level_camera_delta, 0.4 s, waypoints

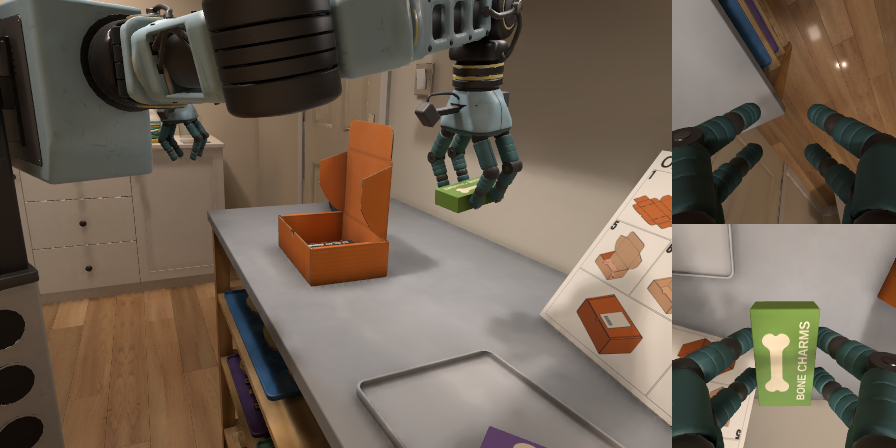R 186 123 605, 9 99 13, -51 -7 86, 39, tips 18 -27 131, 19 28 131, -19 28 131, -19 -27 131. L -375 163 1161, 9 99 10, -99 8 13, 34, tips 18 25 131, 19 -25 131, -19 -26 131, -19 25 131. Base. Camera 335, 1 28 96, 100 -3 0

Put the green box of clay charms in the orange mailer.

R443447602508508501485t500513497i500480494m500480494r500519494 L500500500500500500501t500501500i500500500m500500500r500500499 B500500500
